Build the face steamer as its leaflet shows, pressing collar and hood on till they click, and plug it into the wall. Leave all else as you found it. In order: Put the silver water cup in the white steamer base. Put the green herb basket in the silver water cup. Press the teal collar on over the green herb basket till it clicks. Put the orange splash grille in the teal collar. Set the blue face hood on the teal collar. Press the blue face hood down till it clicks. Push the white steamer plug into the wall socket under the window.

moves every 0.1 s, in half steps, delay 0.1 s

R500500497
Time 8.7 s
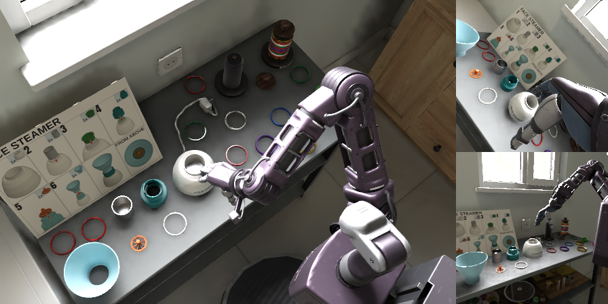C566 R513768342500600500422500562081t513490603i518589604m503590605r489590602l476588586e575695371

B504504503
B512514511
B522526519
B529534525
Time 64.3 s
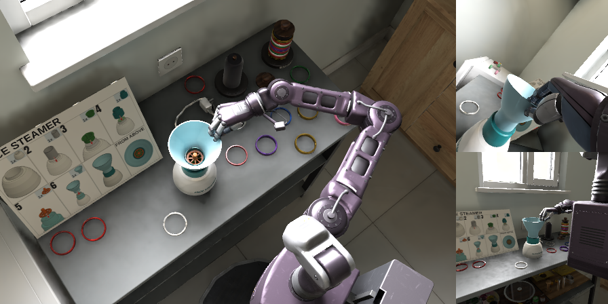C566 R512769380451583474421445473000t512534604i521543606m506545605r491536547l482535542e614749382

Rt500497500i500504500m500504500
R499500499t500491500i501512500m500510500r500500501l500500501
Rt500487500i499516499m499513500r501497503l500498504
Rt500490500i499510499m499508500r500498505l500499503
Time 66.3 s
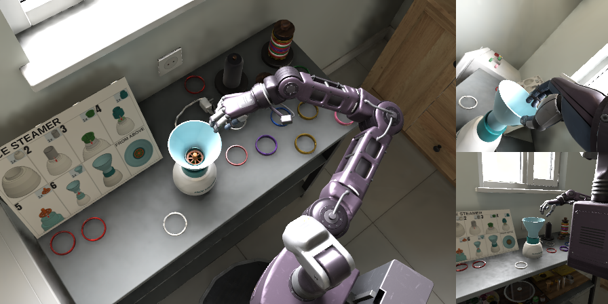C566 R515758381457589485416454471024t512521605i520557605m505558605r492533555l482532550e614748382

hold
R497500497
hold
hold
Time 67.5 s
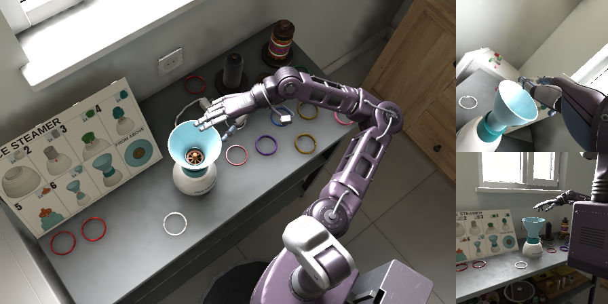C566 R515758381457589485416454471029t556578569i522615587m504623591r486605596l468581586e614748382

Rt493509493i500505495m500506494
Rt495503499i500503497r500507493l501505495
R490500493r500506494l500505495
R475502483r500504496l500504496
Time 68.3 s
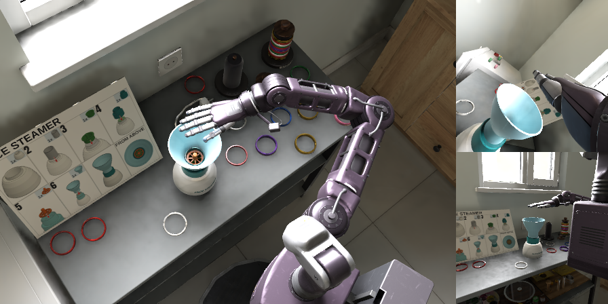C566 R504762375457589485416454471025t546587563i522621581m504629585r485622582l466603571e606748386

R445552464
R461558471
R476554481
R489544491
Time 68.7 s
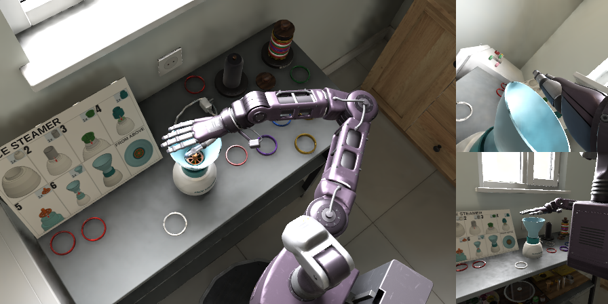C566 R496773369457589485416454471025t546587563i522621581m504629585r485622582l466603571e599749389

R496534496
R499530496
R499524496
R500520497
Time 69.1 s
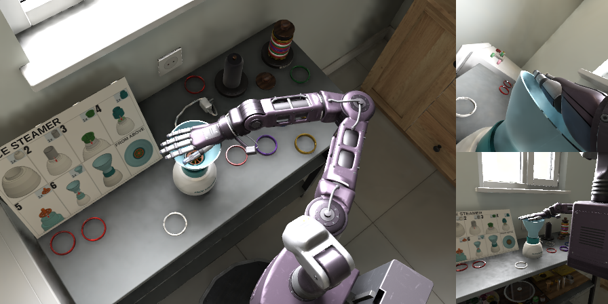C566 R495779369457589485416454471025t546587563i522621581m504629585r485622582l466603571e599751390

R499520499
R499524499t501500500
R497532497l500498502
R497538497i500499501
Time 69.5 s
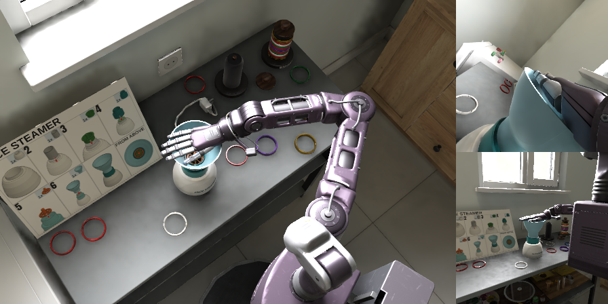C566 R496780369456589487416455471025t545588562i522622580m504629585r485623581l466605569e599751390

R496542496t502499500l500498503
Ri500498503r500498502l501497504
R494526497t503498500i500498503m500498502l501496505
R493504496t504498501i500497504m500497503r500497504l501495506
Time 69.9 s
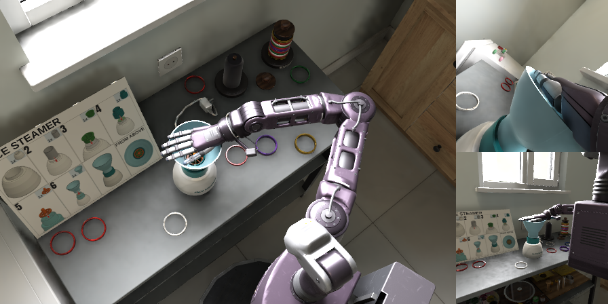C566 R496780370458590488415456470027t545588562i522624577m504631583r485623580l466606568e599751390

R494470494i500495506l500496505
R494432494t504499500i500495506m500498503r500497503l500495506
R497404494t501500500i500498502m500500501r500499501
R500400494t498501500i500501499m500501500r500501499l500501499
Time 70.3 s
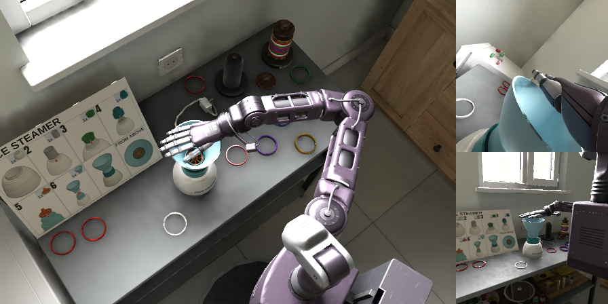C566 R495769369457589486416455471025t549586563i522619584m504628587r485620583l466601574e598749390

R500410497i500502498m500501499e492476500
R499426499
R499450499l500501499
R500476497m500499500
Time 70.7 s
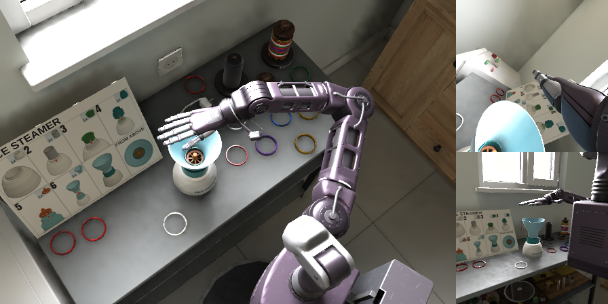C566 R495754369457589485416454471024t547587563i522621581m504627588r485622582l466603572e596745391

Rt501500500
Rm500499500
Rm500504495
Rt501500500m500504495
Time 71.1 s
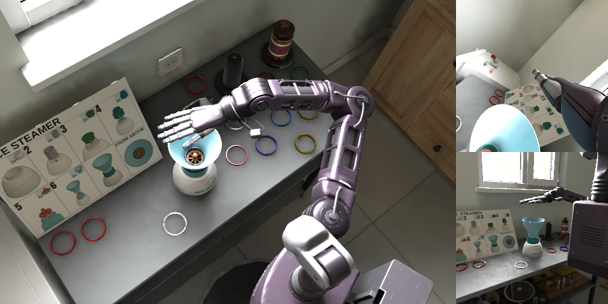C566 R495753369457589485416454471023t548587563i522621581m504624591r485622582l466603572e596745391

Rt509493503i500496504m500502497r500499501
Rt518472517i499487513m501493505r501480514l501494506
Rt510448532i498480517m501482512r504437515l505464516
Rt482429537i498475517m501471512r506418484l513436500
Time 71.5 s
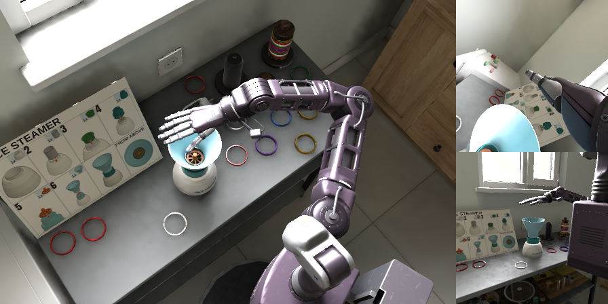C566 R495754369457589485416454471039t564562579i521609593m504617598r487594599l468591582e596745391

Rt450428525i499480511m501473508r505439461l514441473
Rt458452510m501484502r503476461l504467465
Rt476475499l505493477
Rt488491498r500500493l503500494
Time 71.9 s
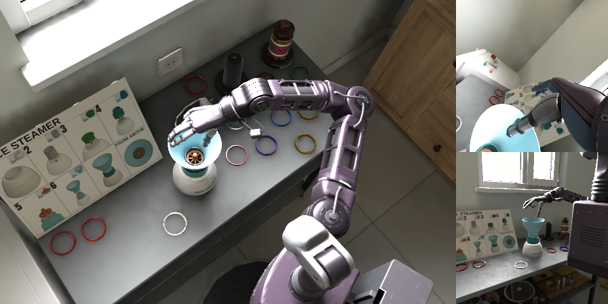C566 R495754369457589485416454471081t520492604i520589604m505590605r492533558l481532553e596745391

R499498499500502500500t493506500i500493501m500494500l502501497
R500496511501506496500t495512501i500485501m500488500
R501494524501512493500t499514501i500486501m500488500
R503498542503518489500t500506500i500495500m500489500
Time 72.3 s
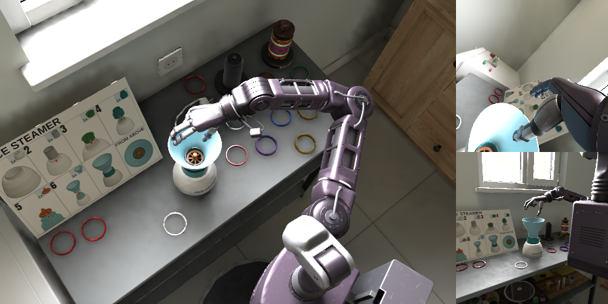C566 R496753372458590487414456475063t513502605i520576605m505579605r492534556l482533550e596745391

R505508554503522486500t500503500i500496500m500495500
R507518564506528483500t500500499i499500500m499500500
R508526571506530480500t500515499i499492500m500494499r500500499l500500499
R507530572506532480500t500502500i500499500m500498500r500501500l500499500
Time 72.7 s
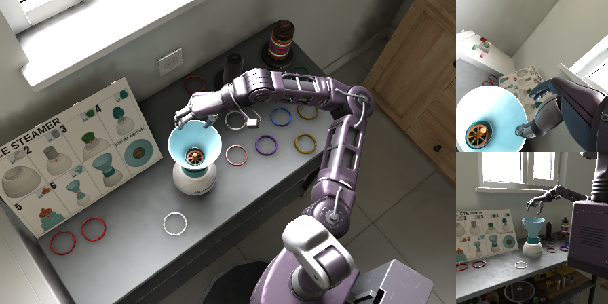C566 R497756385467594496406467490053t513507604i520572606m505574605r492534555l482533550e596745391

R505534574506532480500t501519498i500490499m500489499r500500499l500500499
R505538571506532480500t500495500i500502500m500501501r500500501l500500501
R507540569506532480500m500503500l501500500
R507544567506534480500
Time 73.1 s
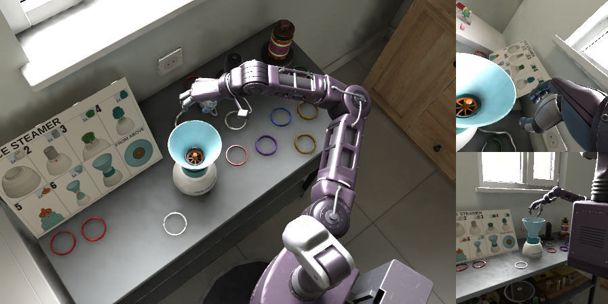C566 R499764400481598505403480510047t513511604i520570606m505570605r492534556l482533550e593745391

R507546567506534480500
R505550565506532480500e479498504
R504552561506532480500
R505554559506532480500
